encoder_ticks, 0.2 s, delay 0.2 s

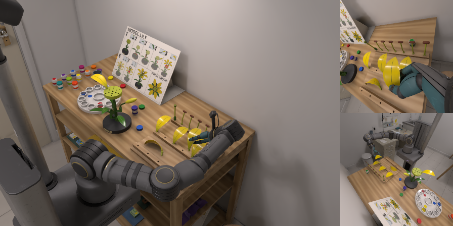R joints 73 91 96 77 130 -94 -145, 452 -96 138, -55 74 -38, 68 13 -72, 0, tips 14 34 103, 18 47 104, 4 46 102. Torso joints 593. Base. Camera -238 -669 1022, 54 55 -64, 71 -70 0
2883,3086,3135,2922,3523,983,397,0,14,34,103,18,47,104,4,46,102,593,0,0,2048

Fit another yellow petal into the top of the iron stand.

2759,2971,3161,3045,3585,906,532,0,15,45,99,17,41,101,4,42,99,593,0,0,2048
